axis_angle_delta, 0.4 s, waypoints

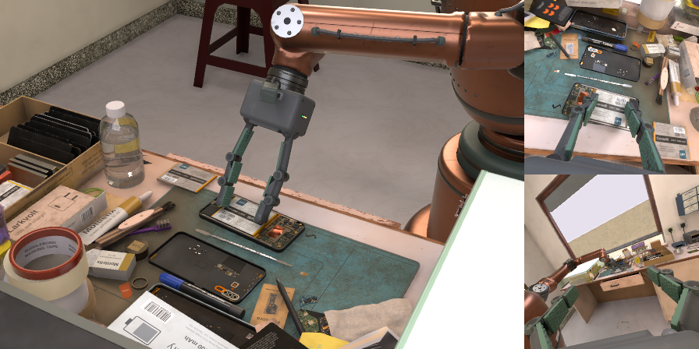R 571 -130 1073, 14 99 -7, 98 -15 -15, 138. L 646 627 794, 31 49 -81, 85 -53 0, 60. Camera 580 1456 1419, 4 -82 -57, -100 -4 -1

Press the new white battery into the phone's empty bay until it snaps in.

right position: 0.1 0.1 0.0; rotation: -0.86 0.51 0.05 0.1
left position: -0.1 0.0 -1.8; rotation: -0.51 0.86 -0.07 0.6
